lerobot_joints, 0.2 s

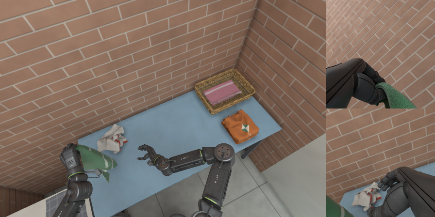R joints 93 70 -110 132 9 -52 159, 534 -192 288, 55 67 -50, 77 -64 0, 44, tips 12 11 105, 17 67 106, 3 68 105, -11 68 102, -24 70 92. L joints 91 27 -63 102 17 -66 62, 639 24 569, 80 -18 -57, -56 12 -82, 0, tips 12 -29 105, 18 -40 105, 6 -42 107, -10 -38 102, -24 -40 92. Torso joints 779. Base. Camera 135 -144 1328, 45 -28 -85, -62 -78 -7
{"right_j1.pos": 93.1, "right_j2.pos": 70.0, "right_j3.pos": -109.9, "right_j4.pos": 131.8, "right_j5.pos": 9.1, "right_j6.pos": -51.7, "right_j7.pos": 159.4, "right_grip.pos": 54, "right_thumb_x.pos": 12.5, "right_thumb_y.pos": 11.1, "right_thumb_z.pos": 104.7, "right_index_x.pos": 17.2, "right_index_y.pos": 67.5, "right_index_z.pos": 105.6, "right_middle_x.pos": 3.5, "right_middle_y.pos": 67.8, "right_middle_z.pos": 105.3, "right_ring_x.pos": -10.7, "right_ring_y.pos": 68.3, "right_ring_z.pos": 102.1, "right_little_x.pos": -23.6, "right_little_y.pos": 69.6, "right_little_z.pos": 91.8, "left_j1.pos": 90.8, "left_j2.pos": 26.8, "left_j3.pos": -63.1, "left_j4.pos": 101.9, "left_j5.pos": 16.6, "left_j6.pos": -66.3, "left_j7.pos": 62.4, "left_grip.pos": 0, "left_thumb_x.pos": 12.1, "left_thumb_y.pos": -28.7, "left_thumb_z.pos": 104.7, "left_index_x.pos": 17.9, "left_index_y.pos": -39.7, "left_index_z.pos": 104.7, "left_middle_x.pos": 5.9, "left_middle_y.pos": -42.1, "left_middle_z.pos": 107.4, "left_ring_x.pos": -10.4, "left_ring_y.pos": -38.4, "left_ring_z.pos": 102.4, "left_little_x.pos": -23.5, "left_little_y.pos": -39.9, "left_little_z.pos": 92.1, "t1.pos": 779.0, "forward.pos": 0.0, "left.pos": 0.0, "turn_left.pos": 0.0}

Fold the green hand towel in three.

{"right_j1.pos": 93.1, "right_j2.pos": 70.0, "right_j3.pos": -109.9, "right_j4.pos": 131.8, "right_j5.pos": 9.1, "right_j6.pos": -51.7, "right_j7.pos": 159.4, "right_grip.pos": 55, "right_thumb_x.pos": 12.6, "right_thumb_y.pos": 10.9, "right_thumb_z.pos": 104.7, "right_index_x.pos": 17.8, "right_index_y.pos": 66.8, "right_index_z.pos": 106.0, "right_middle_x.pos": 3.5, "right_middle_y.pos": 67.9, "right_middle_z.pos": 105.3, "right_ring_x.pos": -10.6, "right_ring_y.pos": 68.4, "right_ring_z.pos": 102.0, "right_little_x.pos": -23.6, "right_little_y.pos": 69.7, "right_little_z.pos": 91.8, "left_j1.pos": 90.8, "left_j2.pos": 26.8, "left_j3.pos": -63.1, "left_j4.pos": 101.9, "left_j5.pos": 16.6, "left_j6.pos": -66.3, "left_j7.pos": 62.4, "left_grip.pos": 0, "left_thumb_x.pos": 16.1, "left_thumb_y.pos": -56.7, "left_thumb_z.pos": 92.1, "left_index_x.pos": 15.7, "left_index_y.pos": -26.0, "left_index_z.pos": 97.7, "left_middle_x.pos": 4.0, "left_middle_y.pos": -30.6, "left_middle_z.pos": 101.0, "left_ring_x.pos": -10.6, "left_ring_y.pos": -38.7, "left_ring_z.pos": 102.4, "left_little_x.pos": -23.4, "left_little_y.pos": -40.8, "left_little_z.pos": 92.1, "t1.pos": 779.0, "forward.pos": 0.0, "left.pos": 0.1, "turn_left.pos": 0.0}
